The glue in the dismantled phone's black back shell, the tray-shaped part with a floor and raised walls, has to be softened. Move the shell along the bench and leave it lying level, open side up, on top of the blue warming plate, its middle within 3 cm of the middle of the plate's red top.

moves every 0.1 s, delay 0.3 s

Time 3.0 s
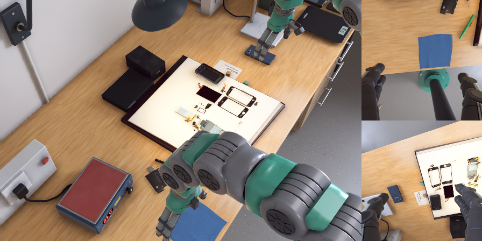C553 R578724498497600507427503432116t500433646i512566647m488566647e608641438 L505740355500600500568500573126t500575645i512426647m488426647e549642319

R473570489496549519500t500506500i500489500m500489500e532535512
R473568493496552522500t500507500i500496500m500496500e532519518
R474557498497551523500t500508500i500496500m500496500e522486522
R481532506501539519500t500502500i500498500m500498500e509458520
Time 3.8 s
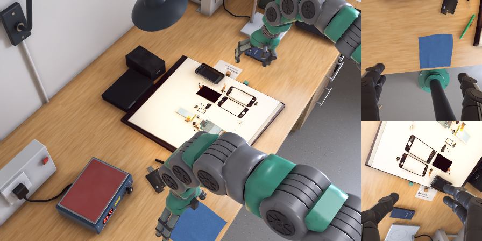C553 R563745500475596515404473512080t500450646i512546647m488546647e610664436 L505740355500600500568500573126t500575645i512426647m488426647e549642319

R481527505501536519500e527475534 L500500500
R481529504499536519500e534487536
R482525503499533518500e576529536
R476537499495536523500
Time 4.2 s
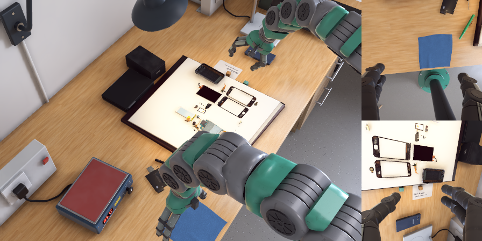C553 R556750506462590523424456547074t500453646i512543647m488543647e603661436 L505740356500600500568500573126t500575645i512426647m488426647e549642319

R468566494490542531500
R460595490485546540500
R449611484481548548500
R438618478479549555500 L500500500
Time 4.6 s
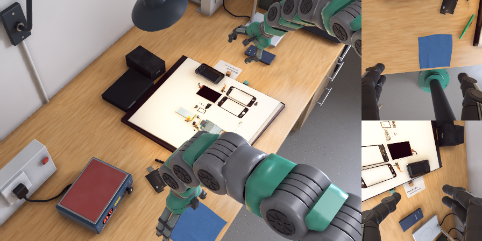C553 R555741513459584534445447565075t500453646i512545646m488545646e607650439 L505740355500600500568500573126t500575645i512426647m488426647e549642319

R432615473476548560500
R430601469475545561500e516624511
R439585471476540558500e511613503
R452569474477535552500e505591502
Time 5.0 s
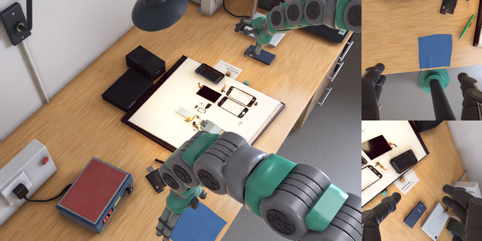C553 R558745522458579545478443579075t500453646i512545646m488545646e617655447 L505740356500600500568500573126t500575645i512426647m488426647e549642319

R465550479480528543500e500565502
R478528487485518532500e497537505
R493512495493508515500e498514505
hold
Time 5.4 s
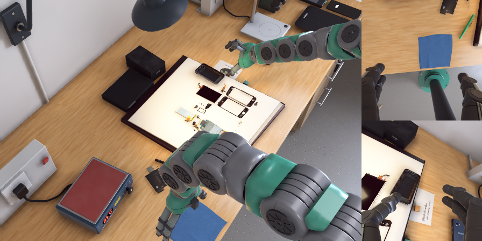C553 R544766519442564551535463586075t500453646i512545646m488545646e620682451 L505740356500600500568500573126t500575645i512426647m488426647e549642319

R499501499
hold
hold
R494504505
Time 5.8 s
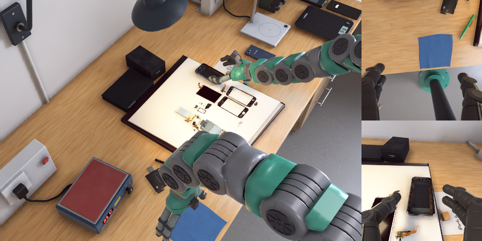C553 R538773516434553553557489581075t500453646i512545646m488545646e619691452 L505740355500600500568500573126t500575645i512426647m488426647e549642319

R488508510
R487513512500499500500
R489518510
R491517506
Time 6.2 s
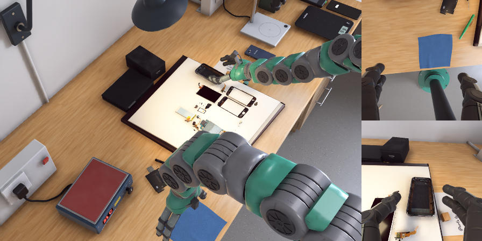C553 R537774517434553553557489581075t500453646i512545646m488545646e618691453 L505740356500600500568500573126t500575645i512426647m488426647e549642319

R495512504
R498509502
R500507501
hold
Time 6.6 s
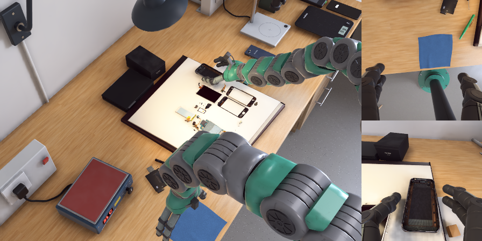C553 R532780520434553553556489582075t500453646i512545646m488545646e608695455 L505740355500600500568500573126t500575645i512426647m488426647e549642319

R501502500500500500500
hold
hold
R500501500501500499500t500505499i500494500m500494500
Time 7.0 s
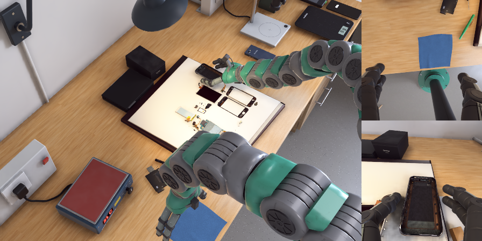C553 R531783521433553553556489582075t500454646i512545646m488545646e607697456 L505740356500600500568500573126t500575645i512426647m488426647e549642319

R500500500501500498500t500511499i500488500m500488500
R500500500502500497500t500512500i500488500m500488500
Rt500502500i500499500m500499500
R500500500502499498500t500504500i500498500m500497500
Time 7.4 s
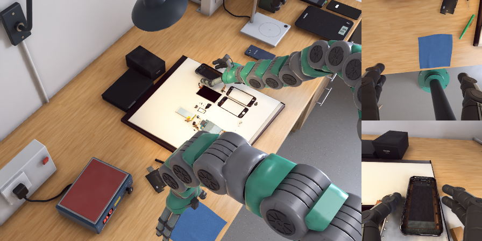C553 R531783521433553553556489582070t500455645i512542646m488542646e607698456 L505740356500600500568500573126t500575645i512426647m488426647e549642319

Rt500509499i500495499m500492499
R500501500501500499500t500512498i500492499m500490499
hold
Rt500512498i500493499m500486498
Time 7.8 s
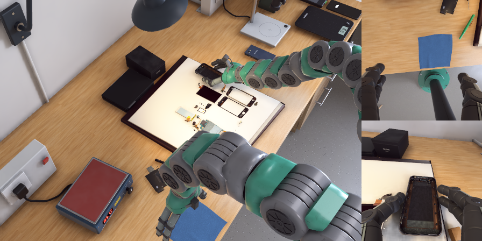C553 R531783521434553554555485582058t500461645i512536646m488537647e607697455 L505740356500600500568500573126t500575645i512426647m488426647e549642319

Rt500512498m500485498
R500497500
R500494500t500512498i500498500m500484498
R499488499
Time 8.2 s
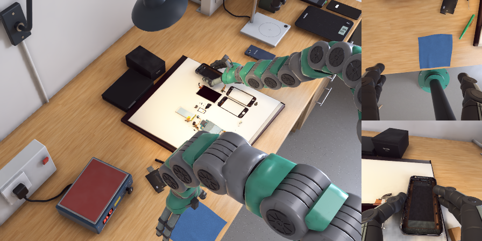C553 R531783521435553554555485582051t500464645i512527645m488538647e607698455 L505740355500600500568500573126t500575645i512426647m488426647e549642319

R498484498
R496482496
R495484494
R496490495
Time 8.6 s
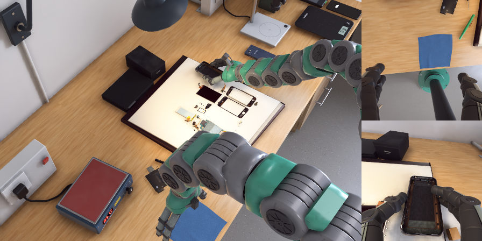C553 R531779520435553554556485582049t500465645i512524645m488538647e608696454 L505740356500600500568500573126t500575645i512426647m488426647e549642319

Rt500510498
hold
hold
R496492495i500501500m500484497 L500500499
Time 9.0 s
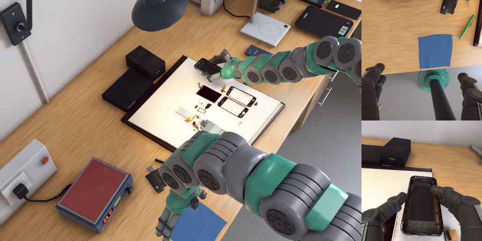C553 R530774519435553554556485582049t500465645i512524645m488538647e609692452 L505740356500600500568500573126t500575645i512426647m488426647e549642319

R490485487 L500500498
R483483478e499491485 L500500496
R477484470500499500500e490484487 L500500495
R473484464500498500500 L500500493
R471487460500497500500 L500500491
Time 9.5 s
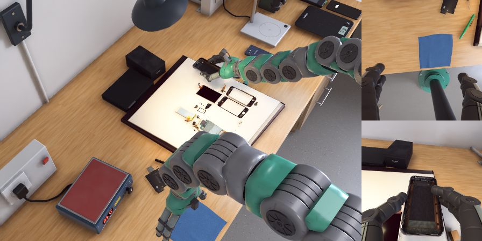C553 R528771516435553554555485582049t500465645i512525645m488538647e609690449 L505740355500600500568500573126t500575645i512426647m488426647e549642319

R469490457500496499500 L500500490
R467491455499495499500 L500500489
R466491454499495500500 L499500487
R466491455500494501500 L499500486
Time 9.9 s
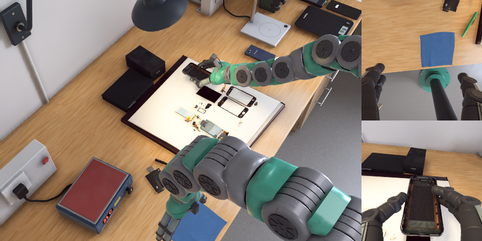C553 R517764501434553553554484583049t500465645i512525645m488538647e602682443 L505740352500600500568500573126t500575645i512426647m488426647e549641316

R466493456500493500500 L499500485
R466495455499493500500 L500500484
R466496455499493500500 L500499483
R467497455500493500500 L500499484
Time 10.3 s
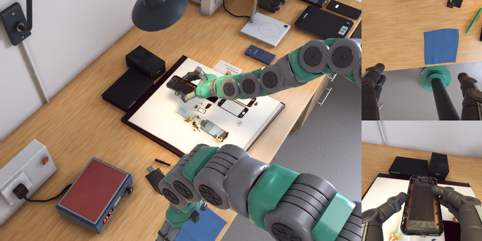C553 R503760481430553548547484587049t500465645i512525645m488538647e591676433 L505740347500600500568500573126t500575645i512426647m488426647e549640313

R467498455500492500500 L499500484
R467498455500492500500 L500500484
R466498455500492500500 L500500484
R466498455500492500500e475500474 L500501485
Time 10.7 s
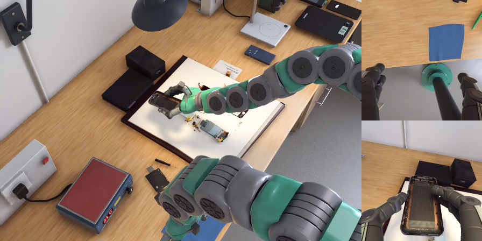C553 R489759462426554540538484591049t500465645i512525645m488538647e580673422 L505740340500600500568500573126t500575645i512426647m488426647e550638308

R467499456500493501500e475501474 L500501486
R467499456500493501500 L499500487
R466500456500493501500 L499499488
R466502456500494501500 L499499490
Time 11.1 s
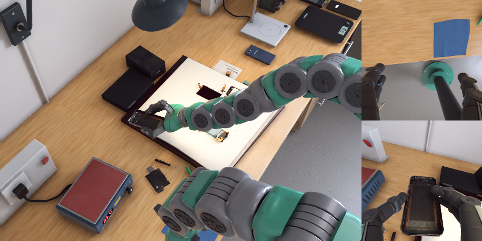C553 R475758441422555531527484595049t500465645i512525645m488538647e570673411 L506740333500600500568500573126t500575645i512426647m488426647e550636303

R467505454500495501500 L500499492
R467506454500495500500 L500499493
R467506456500496500500 L500500495
R467507457500497501500 L500501497
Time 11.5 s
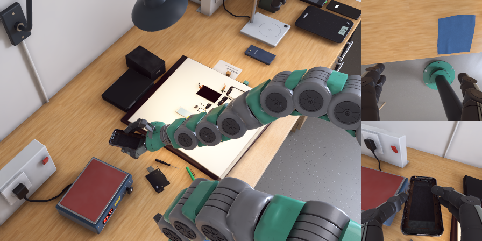C553 R461758422419554524518485597049t500465645i512525645m488538647e560675399 L505740328500600500568500573126t500575645i512426647m488426647e550635299

R472512461500498501500
R477515467
R483515476
R489517485500499500500
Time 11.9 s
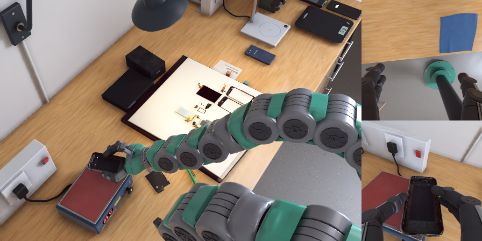C553 R447761402418553519513485598049t500465645i512525645m488538647e549679384 L505740326500600500568500573126t500575645i512426647m488426647e550635298

R495516493
R499511498
R500505499
hold
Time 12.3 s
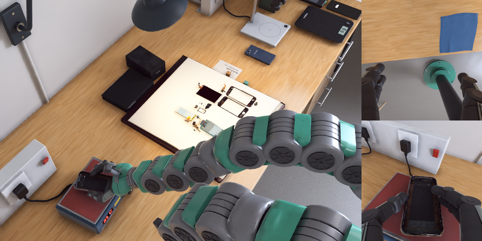C553 R439767391417553518511485598049t500465645i512525645m488538647e541686374 L505740325500600500568500573126t500575645i512426647m488426647e550635298

hold
Rt500507499i500499500m500488498
Rt500502500i500499500m500496500
R500500500t500499500i500501500m500501500
Rt500498500i500502500m500501500
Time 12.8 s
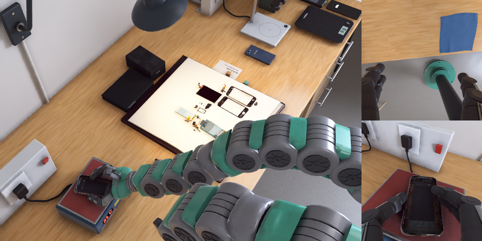C553 R439770391417553518511485598050t500465645i512524645m488539647e541688374 L505740325500600500568500573126t500575645i512426647m488426647e550635298

Rt500498500i500503500m500501500
Rt500497500i500504500m500502500
Rt500493500i500509501m500506500
Rt500486500i500518501m500511499
Rt500478499i500522501m500515499
Rt500473499i500523501m500517500
Rt500473497i500517500m500513500
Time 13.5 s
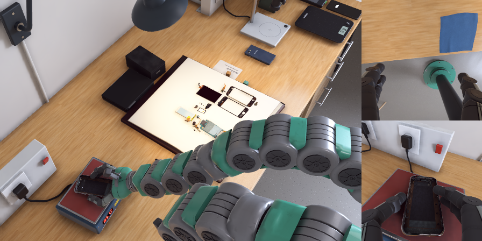C553 R439770391417553518511485598057t500462645i512529645m488543647e541688374 L505740325500600500568500573126t500575645i512426647m488426647e550635298

Rt500478497i500510500m500506500
Rt500485497m500500499
Rt500493498i500502500m500498500
Rt500498499m500498500
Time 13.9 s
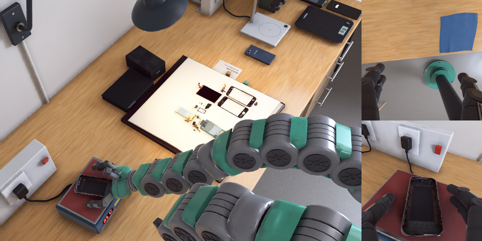C553 R439770391417553517511486598103t500438645i512555647m488561647e541688374 L505740326500600500568500573126t500575645i512426647m488426647e550635298

R500502499t500501500
R500500500t500503501
R502495500t500505501
R504488501t500507502
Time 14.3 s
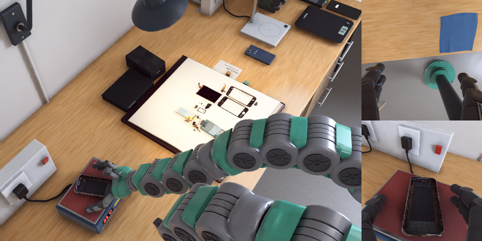C553 R439770391417553517511486598116t500427643i512559647m488561647e541688374 L505740325500600500568500573126t500575645i512426647m488426647e550635298

R509481500501500497500t500508502
R515478500500500494500t500507502
R520476501498500492500t500505501
R522475502498500490500
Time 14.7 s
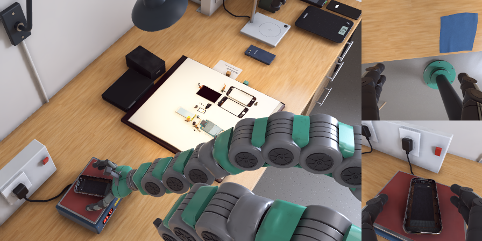C553 R440767391417553517511485598111t500431644i512559647m488560647e542685374 L505740325500600500568500573126t500575645i512426647m488426647e550635298

R525478501498500490500
R529480501498500491500
R526482501498500494500
R520489501499500496500 L500500500
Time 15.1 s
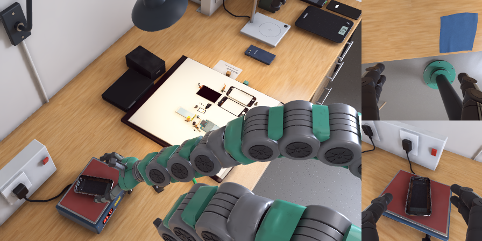C553 R448758391423562517510485598105t500438646i512559647m488560647e547672371 L505740326500600500568500573126t500575645i512426647m488426647e550635298

R512494501
hold
R500499500
hold
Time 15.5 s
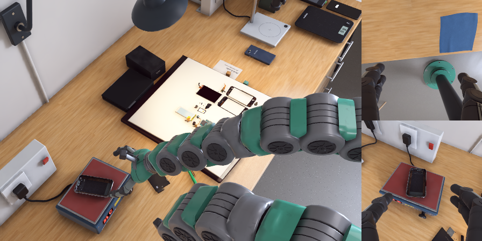C553 R459751391429569516508486599104t500439646i512559647m488560647e554662369 L505740326500600500568500573126t500575645i512426647m488426647e550635298

hold
hold
hold
hold
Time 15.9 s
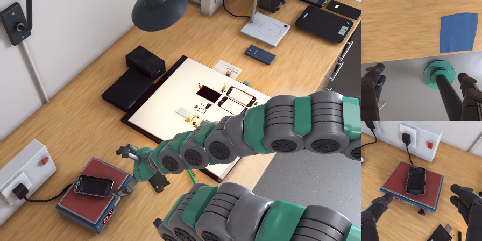C553 R460750392429569516508486599104t500439646i512559647m488560647e555661369 L505740325500600500568500573126t500575645i512426647m488426647e550635298

hold
hold
hold
hold
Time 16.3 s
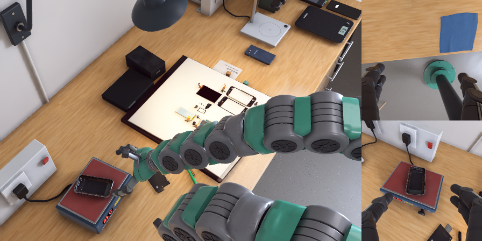C553 R460750392430569516508486599104t500439646i512559647m488560647e555661369 L505740325500600500568500573126t500575645i512426647m488426647e550635298

hold
hold
